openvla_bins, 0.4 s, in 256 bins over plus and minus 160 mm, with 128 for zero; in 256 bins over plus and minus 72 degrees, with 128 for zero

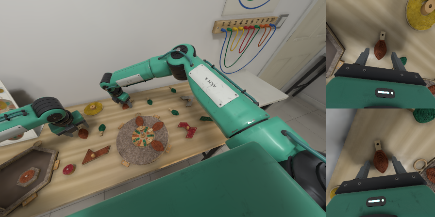R -245 -30 722, 11 49 87, 88 36 -32, 66. L -432 111 558, -16 51 84, 72 -52 45, 66. Base. Camera 1342, 0 -66 -75

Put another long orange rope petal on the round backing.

129 129 129 128 128 128 87 128 128 128 128 128 128 154 128 128 128
